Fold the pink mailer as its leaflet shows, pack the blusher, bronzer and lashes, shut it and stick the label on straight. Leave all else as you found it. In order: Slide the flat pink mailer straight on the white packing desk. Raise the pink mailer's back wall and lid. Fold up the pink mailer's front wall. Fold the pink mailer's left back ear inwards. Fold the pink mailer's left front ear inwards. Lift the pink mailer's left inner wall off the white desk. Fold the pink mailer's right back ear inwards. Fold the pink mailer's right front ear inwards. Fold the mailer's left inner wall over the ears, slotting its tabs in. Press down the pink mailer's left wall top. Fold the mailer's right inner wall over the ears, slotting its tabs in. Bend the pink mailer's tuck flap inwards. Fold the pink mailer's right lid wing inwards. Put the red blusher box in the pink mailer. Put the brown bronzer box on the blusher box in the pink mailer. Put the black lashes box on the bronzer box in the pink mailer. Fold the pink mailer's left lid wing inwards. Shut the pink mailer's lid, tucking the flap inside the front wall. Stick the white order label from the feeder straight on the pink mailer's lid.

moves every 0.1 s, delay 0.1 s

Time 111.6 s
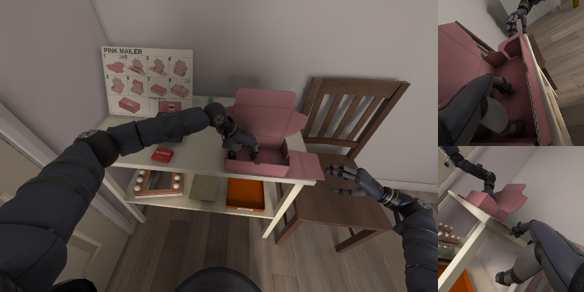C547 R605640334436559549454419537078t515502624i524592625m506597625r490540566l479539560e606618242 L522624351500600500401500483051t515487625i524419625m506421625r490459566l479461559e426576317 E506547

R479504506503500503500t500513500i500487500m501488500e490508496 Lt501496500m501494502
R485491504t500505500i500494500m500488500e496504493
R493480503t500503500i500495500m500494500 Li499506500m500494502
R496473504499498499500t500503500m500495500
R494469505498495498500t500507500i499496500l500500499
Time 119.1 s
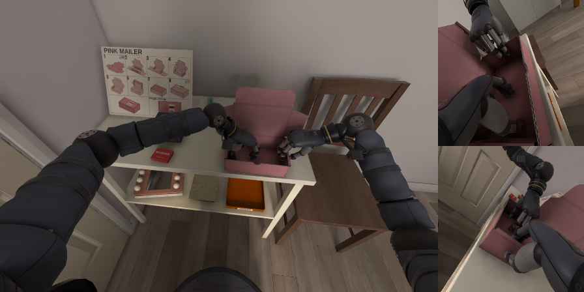C547 R559619346471596504405471513004t515539622i523558625m506559624r490543557l478542551e607603271 L522624351501600501401501483051t515486624i524420625m506421625r490459566l479461559e426577317 E506547

R501520502498500496500t501509498i499491497m500493497 Lm501495502
R501521501497500496500t501511496i499493497m499495498 Li500502500
Rt501511496 Lm501496502
Ri499493498 Li500503500m501497502
Rt501510497 Lt500499501
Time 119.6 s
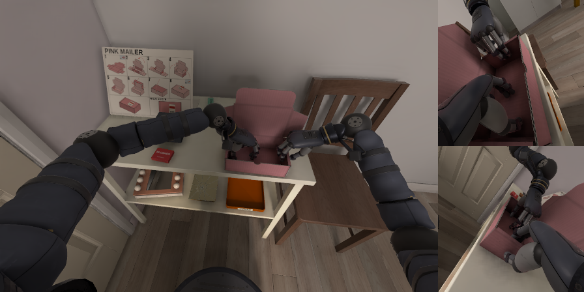C547 R560620346475597506404474513005t515539623i524559625m506559624r490543557l478542551e607603271 L522625352501600501402501483051t515485624i523419625m506419625r490459566l479461559e426577318 E506547

Rt501509497i499494498m500495498
R501512501t500504499i499497499m500498499 Li500503500
R500502502t500499500i500501500m500501500 Lt501500500m501498501
R499496502t500498500i500502500m500502500
R498492502t500497500i500503500m500503500
R498483499499500499500t500497500i500504500m500504500
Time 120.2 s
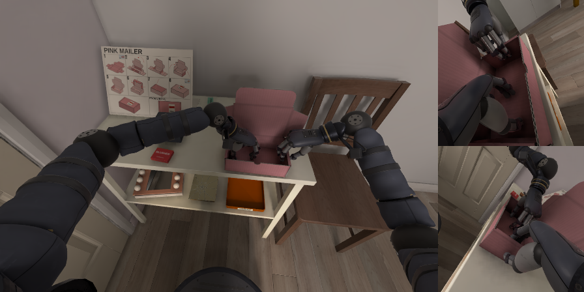C547 R559618345476597503404475513009t515537623i524560625m506561625r490543556l478542551e607602271 L522624351500600500401500483050t515486625i524422625m507421625r490459566l479461559e426576317 E506547

R498474495499500498500t500489501i500509500m500509501r500499502l500499501
R500469493494504501500t500478501i500516500m500516501r500497504l501498505
R503469493486510507500t500482501i500514500r500498506l500499504 Li500500499m500497502
R505474495478515512500r500500504l501498504 Li500499500
R506482496473518516500r500500502l501498503e506498495
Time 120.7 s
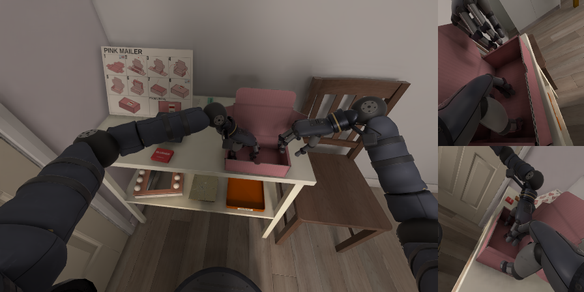C547 R559604342473596495406474523045t515517624i524576626m506577626r490540561l478540555e609598273 L522624351500600500401500483050t515486625i524422625m507420625r490459566l479461559e426576317 E506547

R507487497471521518500r500500502l501499504
R507489497470521519500l500500503
R507489496470521519500r500500502l500500501 Lt500499499
R507490495470521519500r500500502l500500501 Li500499500
R506491495470521518500 Li500498500
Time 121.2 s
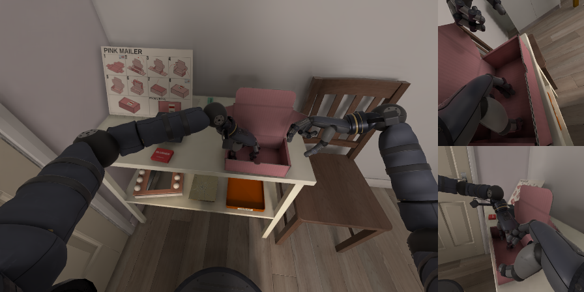C547 R561594338436569466434473570050t515514624i524579625m506579626r490540564l479539559e612600267 L522624351500600500401500483050t515486624i524422625m506420625r490459566l479461559e426576317 E506547

R505491496470521517500 Lt500499500
R503491499468520515500 Li500498501
R501492501466518513500
R499492504464517510500 Li500497501
R498493506463515508500
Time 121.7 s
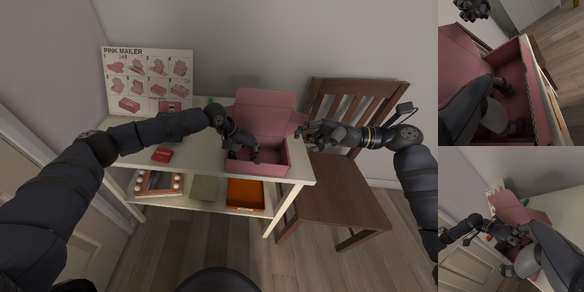C547 R562587336408525469471509595050t515514624i524579625m506579626r490540566l479539560e617603253 L522624351501600500401501483050t515486624i524422625m506420625r490459566l479461559e426577317 E506547

R497493508462514507500 Lt500499501
R496493509462513506500
R495493509462512506500
R495493509461512506500 Li500496500m500498502
R495493509461513506500
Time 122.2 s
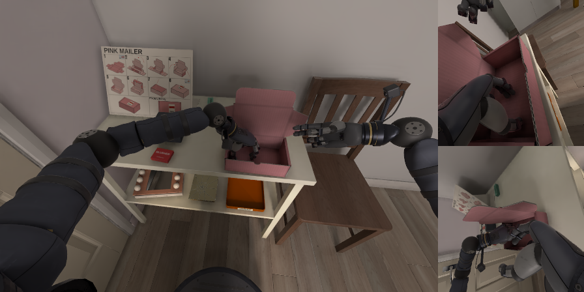C547 R559581340401496488489569572050t515514624i524579625m506579626r490540566l479539560e624594253 L522624351500600500401500483049t515485625i524422626m506420625r490459566l479461559e426576317 E506547

R495492509461513505500 Lt500501500
R495491508461512505500
R495491509462512506500 Lm501498502
R494491509462513506500
R494491510461513506500
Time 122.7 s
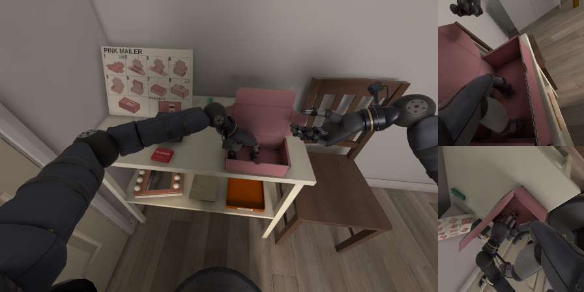C547 R556575344402488518490599509050t515514624i524579625m506579626r490540566l479539560e626585260 L522624351500600500401500483050t515485625i524421625m506421625r490459566l479461559e426576317 E506547

R493490516462512506500
R492489524464511505500
R492490535475508504500
R493494545
R495508539498501500500 Li500498500
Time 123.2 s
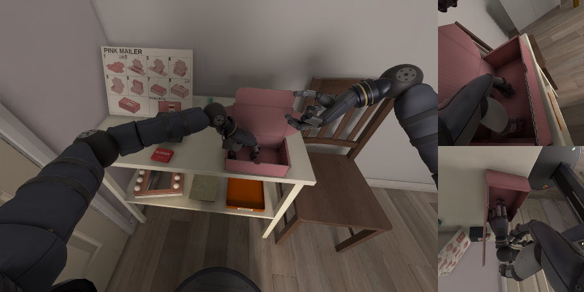C547 R553569356410500543477584452050t515514624i524579625m506579626r490540566l479539560e619578277 L522624351500600501401500483050t515485625i524420625m506421625r490459566l479461559e426576317 E506547

R497522523
R500522511
Lt500501499m500498502
hold
Li500499500m500497502
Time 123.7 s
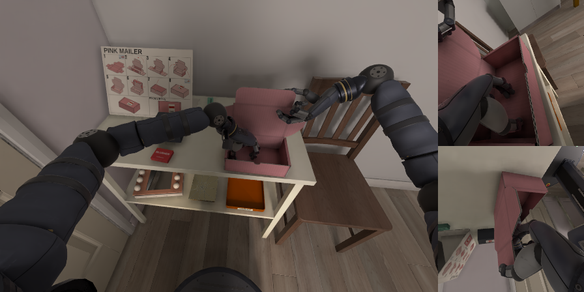C547 R551575367410500543476583450050t515514624i524579625m506579626r490540566l479539560e612578284 L522624351500600501401500483051t515486625i524420625m507421625r490459566l479461559e426576317 E506547

hold
hold
Lt499499501
R501502502 Li501500501
hold
hold
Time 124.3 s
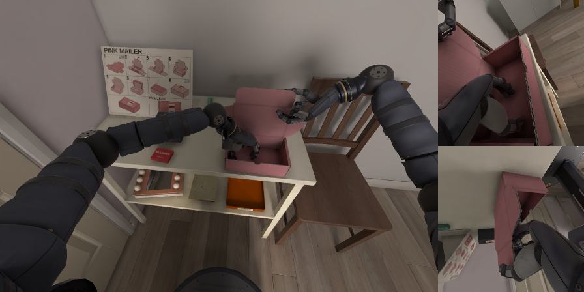C547 R551575367410500544476584451050t515514624i524579625m506579626r490540566l479539560e612578284 L522624351501600501401501483051t515486624i524420625m506421625r490459566l479461559e426577317 E506547

R501502497514500493500 Lm500497502
R502504492528500487500e521502476
R503505490532500484500e523502471 Lm499496502
R503506491532500484500
R503509493532500484500t497501500 Li501501500
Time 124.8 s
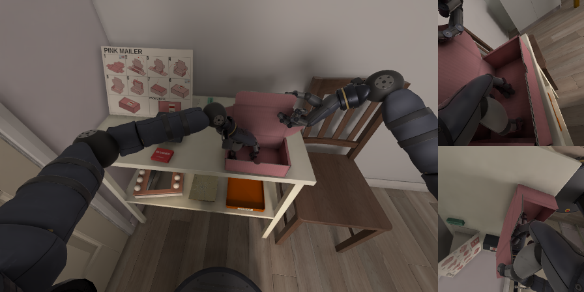C547 R551576363410500543494599487051t518513625i522580625m506579626r490540566l479539560e619579276 L522624351501600500402501483051t515486624i524420626m506421625r490459566l479461559e426577317 E506547

R504511494532501485500t495501500
R504515496529501486500t494502500
R503518497525501487500t493502499i503503500
R503521499518501491500t493502499i504506500 Lm500497502
R502523501509500495500t493503499i504509501 Li500502500
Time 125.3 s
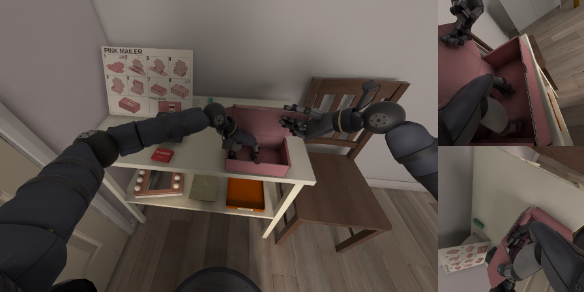C547 R552582358410500543518591538048t518513625i522573625m506579626r490540566l479539560e626583262 L522624351501600500401501483050t514485624i524420626m506420625r490459566l479461559e426577317 E506547

R502523503501500499500i504510501 Li500502499
R502521504497500501500t492505500i503511501 Lt501501500
R501515505496500501500t492506499i503511500 Lm501497502
R501509505498500501500i502510500 Li500499500
R501499503502501499500t495508499i502509500
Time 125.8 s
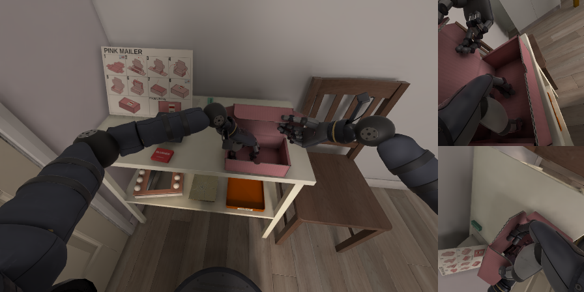C547 R552589358410500543519590540053t513511624i525578625m506579626r490540566l479539560e626585258 L522624351500600501401500483050t515486624i524422625m506421625r490459566l479461559e426576317 E506547

R501491502503501498500t497507499
R501485504499500500500t498507500i501505500
R501484505494500503500t500505500i501501500 Lm501496502
R501486506488500506500t503505500i499499500m500497499
R500488507483500508500t504509499i498495500m500495499r500500498l500501498
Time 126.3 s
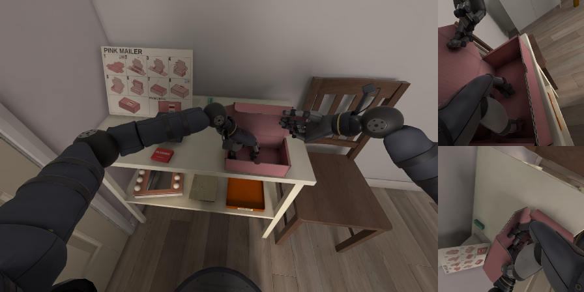C547 R553582358410500544518591536051t511516624i526586626m506579626r490540566l479539560e626583260 L522624351500600501401500483050t515486624i524421625m506421625r490459566l479461559e426576317 E506547

R499491507483500508500t504512499i498493500m500494499r500500497l501500497
R502495506486500507500t502506499i499496499m500497499l501500497
R517497502491500505500t501490501i500498500m500505501r500500502l500500502 Li499500501m500496502
R532498498t500485501r500500502l500500502
R540498497t500490501r500500502
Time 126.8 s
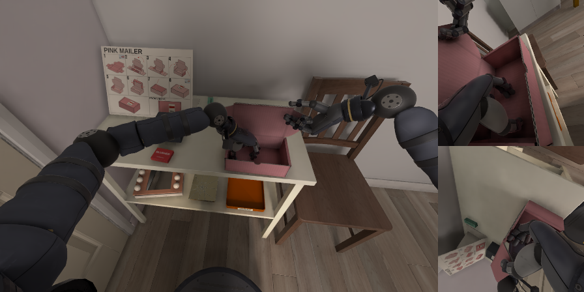C547 R555578360410500544507599513040t515523624i523580625m506575624r490540563l479539558e625581266 L523624351500600500401500483050t515486624i524421625m507420625r490459566l479461559e426576317 E506547

R537499497t500498500r500500501
R522500499
hold
Li500499500
R500502502
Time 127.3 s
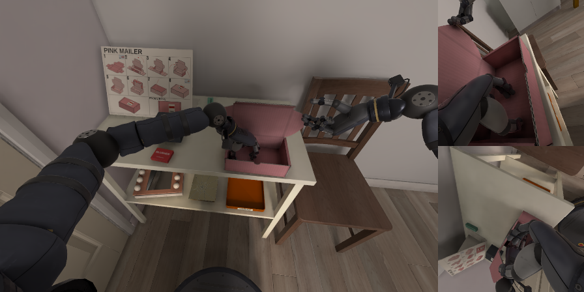C547 R570577358410500544506599513051t515514624i524579626m506579626r490540566l479539559e628579260 L522624351501600500401501483050t515486624i524421626m506421625r490459566l479461559e426576317 E506547

hold
hold
R504507505511496493500t500502500i500499500m500499500
R508512508522491486500t500507499i500497499m500496499r500500499l500500499
R510514508526489484500t500512498i500494499m500494498r500500497l500500498e501506492
R510514508526490485500t501515498i500493499m500492498l501500497e502505490
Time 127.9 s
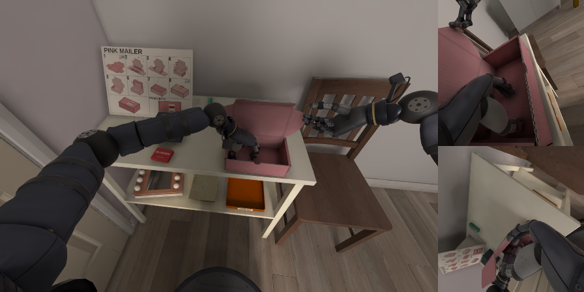C547 R571579359407503537515594530047t515516624i524577625m506578625r490540566l479539559e628580259 L522624351500600500401500483050t515486624i524421625m506420625r490459566l479461559e426576317 E506547

R510514508526490485500t501512498i500494500m500493499r500500497
R509513508526490484500t499493501i500504501m500503501r500500502l500500502
R508513508526490484500t499489502m500505502l500500502
R508513508526490484500i501508502
R509514508526490484500i501503501r499500502l500500501
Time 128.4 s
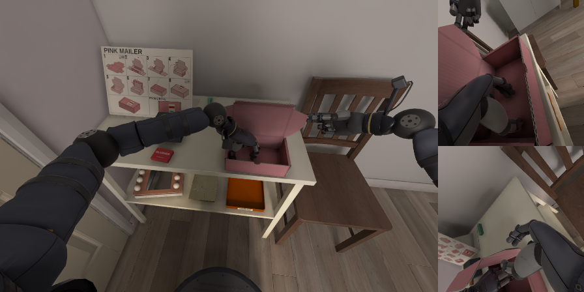C547 R576587362404518522528556578040t515520624i523575625m506575625r491540565l479539558e628585255 L522624351500600500401500483050t515486624i524421625m506420625r490459566l479461559e426576317 E506547

R508514507526489484500i501500500
R508513507526489484500i500498499
R508513510525490485500
R506512520523491486500
R501512528519493488500 Li500499501
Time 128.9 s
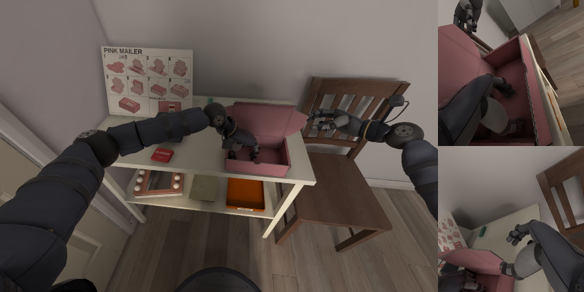C547 R581594366408536516519504598042t515518624i524575625m506575625r490540566l479539559e623594256 L522624351500600500401500483050t515486624i524421625m506420625r490459566l479461559e426576317 E506547

R484508529511496493500 Lm501496503
R470504521
R478501499 Lm501496502
R492501477500500500500
R495503468e517500467 Li499498500
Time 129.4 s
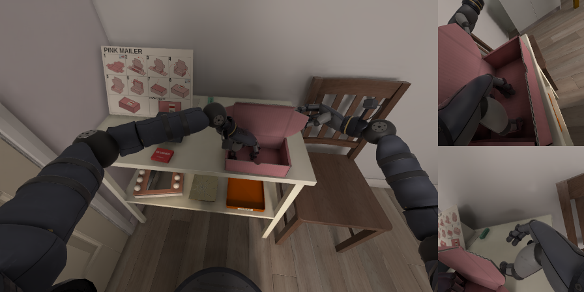C547 R573597372411542517514489598042t515519624i524575625m506575625r490540566l479539559e615599264 L523624351501600500401501483050t515486624i524421626m507421626r490459566l479461559e426577317 E506547

R488506470 Lm500496502
R480506478
R477505487t501496501
R477502497t501495501
R479498505t501493501 Li500497500
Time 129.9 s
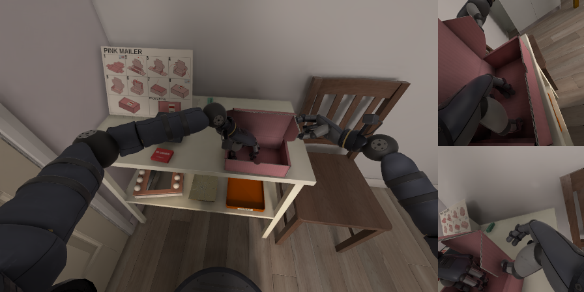C547 R564598360411542517514488598038t514522624i524575625m506575625r490540566l479539559e621599252 L522624351501600500401501483050t515486624i524421626m506421625r490459566l479461559e426577317 E506547

R481496512
R484495515t502495500
R490497511 Li500497500
Rt503499500 Lt500500501
Rt503501500
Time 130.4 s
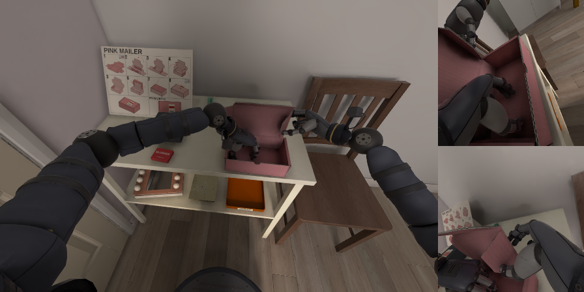C547 R556596364411542517513488598046t514514624i524575625m506575625r490540566l479539559e618600258 L522624351501600500401501483050t515486624i524421625m506421625r490459566l479461559e426576317 E506547

Rt503503500
Li500499499m501495501
R499502502t501500500i500495500m500495500 Lt500501500
R497502503
R496502503i500495500m500495500 Li500501501
